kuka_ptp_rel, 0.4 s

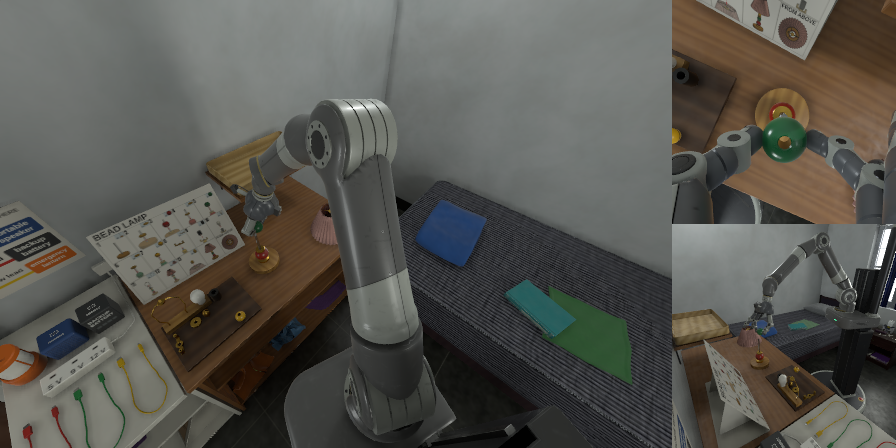R joints 11 31 21 101 -5 37 38, 681 115 999, 27 25 -93, 69 -73 0, 37, tips 0 -31 176, 30 106 172, 0 30 178, -30 99 175. Torso joints 781. Base. Camera 11 121 1650, 62 -29 -73, -43 -90 0

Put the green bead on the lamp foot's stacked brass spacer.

PTP_REL {A1 -1.93, A2 2.65, A3 -0.86, A4 -1.87, A5 -0.47, A6 -1.24, A7 1.55}
GRIP(22.8)
